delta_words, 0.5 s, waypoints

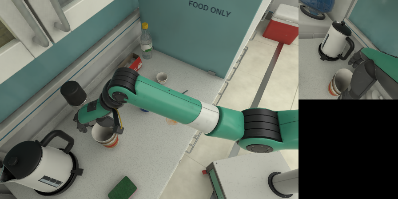R -206 576 246, 0 100 0, -100 0 8, 106, tips 21 -5 153, 30 121 155, 6 121 155. Camera 748, -5 85 53, 100 6 0

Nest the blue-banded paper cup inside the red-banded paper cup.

R right 53 up 65 near 8 tipaway 0 close 1t500500500i500499500m500500500
